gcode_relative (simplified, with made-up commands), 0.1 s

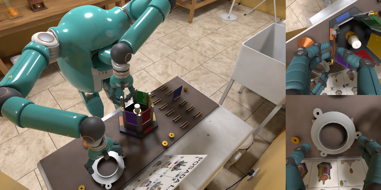R 536 -286 87, -1 1 -100, 0 100 1, 104, tips 0 -61 145, 12 60 147, -12 60 147. L 395 -96 180, -2 -6 -100, 51 86 -7, 14, tips 0 17 145, 12 -15 146, -12 -15 146. Base. Camera 847 -362 777, -51 44 -74, 65 76 0

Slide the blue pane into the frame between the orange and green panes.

T1 G91 G1 X0.0 Y0.0 Z0.0 A0.0 B0.0 C0.0 S104.3
T2 G91 G1 X4.8 Y20.7 Z9.3 A0.2 B-0.5 C-4.8 S18.5
